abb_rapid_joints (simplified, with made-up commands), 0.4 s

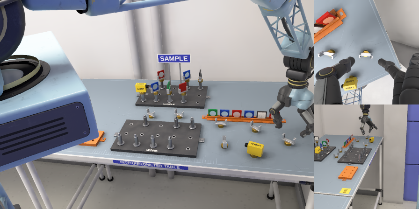R joints -5 86 9 53 -16 42 90, 890 114 80, 1 -4 -100, 30 -95 4, 67, tips 0 -46 176, 30 123 158, 0 44 178, -30 125 157. Torso joints 920. Base. Camera 131 -454 737, 33 79 -52, 90 -43 -10
MoveAbsJ [-4.6,85.9,8.5,53.2,-16.3,41.9,89.8], v10, fine, tool0;
g_MoveTo 67.1;
Set_thumb [0.0,-46.2,176.0];
Set_index [30.3,123.5,158.1];
Set_middle [0.0,44.2,178.3];
Set_ring [-30.3,124.6,157.2];
Set_torso [920.3];
Set_base [0.0,0.0,0.0];

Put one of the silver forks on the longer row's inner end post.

MoveAbsJ [-4.9,86.7,8.2,52.3,-16.2,42.0,90.3], v20, fine, tool0;
g_MoveTo 68.1;
Set_thumb [0.0,-47.4,176.0];
Set_index [30.3,124.6,156.9];
Set_middle [0.0,44.6,178.4];
Set_ring [-30.3,124.2,156.5];
Set_base [0.2,0.0,0.0];
